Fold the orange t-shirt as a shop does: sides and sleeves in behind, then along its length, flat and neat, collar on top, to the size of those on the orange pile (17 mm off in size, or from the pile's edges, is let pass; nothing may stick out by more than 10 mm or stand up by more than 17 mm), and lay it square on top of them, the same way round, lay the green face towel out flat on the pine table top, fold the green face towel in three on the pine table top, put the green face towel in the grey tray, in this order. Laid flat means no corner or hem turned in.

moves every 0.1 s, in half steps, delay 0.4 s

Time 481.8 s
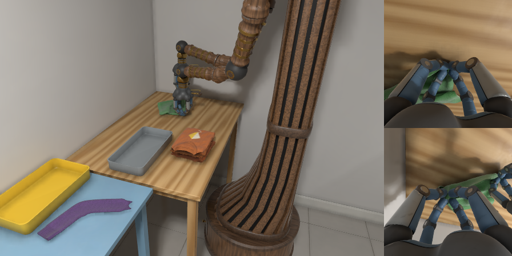C528 R487668711500600500428500430012t500484676i515500675m500516674r486500675e574605653 L491692661501600499552499415009t500513675i511501674m501485675r487502674e558597586

L495470497500502500500
L493468497
L491468496500504500500
L489468495
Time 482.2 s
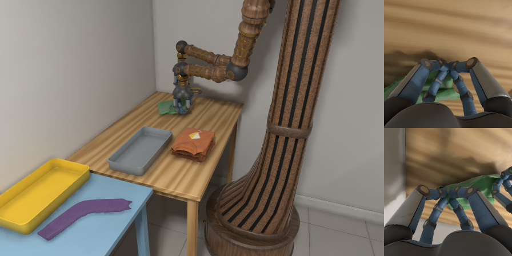C528 R487668711500600500428500430012t500484676i515500675m500516674r486500675e574605653 L490688661501600499552499415009t500513675i510501674m502485675r487502674e559598585

L488468492500504500500
L486468493502504501500
L484470492502504501500
L484472492
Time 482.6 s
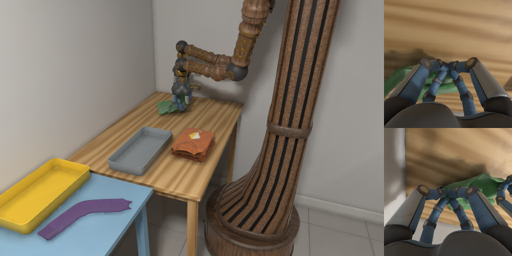C528 R487668711500600500428500430012t500484676i515500675m500516674r486500675e574605653 L489681660501600499550499414009t500513675i510500674m502485675r487502674e559598585

L484476492500504500500
L486478493
L486480493500502500500
L487484494
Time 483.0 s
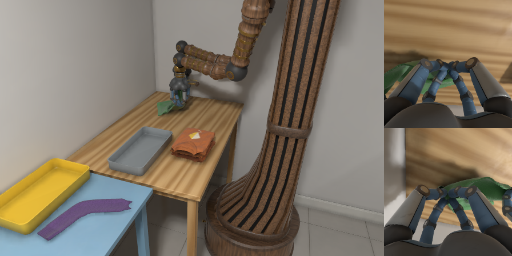C528 R487668711500600500428500430012t500484676i515500675m500516674r486500675e574605653 L485675659500600500548500412009t500513675i510500674m501485675r487502674e558598585

L492488494499502502500
L497494496
L501498498500500500500
hold
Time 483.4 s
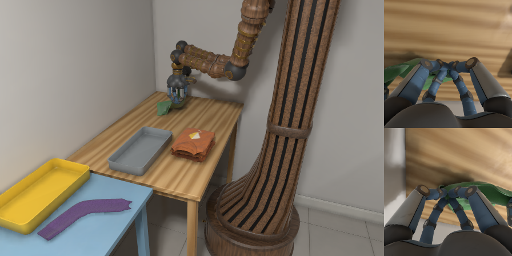C528 R487668711500600500428500430012t500484676i515500675m500516674r486500675e574605653 L481670658500600500546500411009t500513675i510500674m501485675r487502674e557598585

hold
hold
R500492496502502501500 L497492496502500501500e503496508
R498486495501504503500 L492486494501500503500
